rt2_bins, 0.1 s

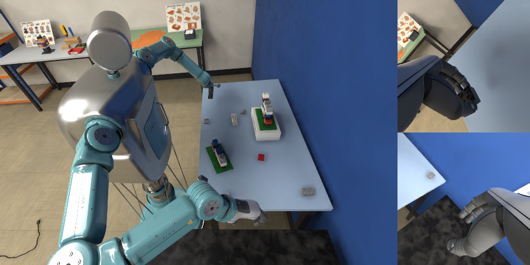R 453 -360 290, 0 0 -100, 99 15 0, 47, tips 15 16 124, 21 78 125, 4 78 125. L 323 590 82, 1 0 -100, -8 -100 0, 26, tips 15 -27 124, 21 -68 125, 4 -68 125. Base. Camera 402 -613 926, -12 70 -70, 99 6 -11

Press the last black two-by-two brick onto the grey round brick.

0 128 128 128 128 128 128 129 128 128 128 128 128 128 128 128 128 134 110 144 128 129 117 225 128 128 128 128 128 128 128 128 128 128 128 128
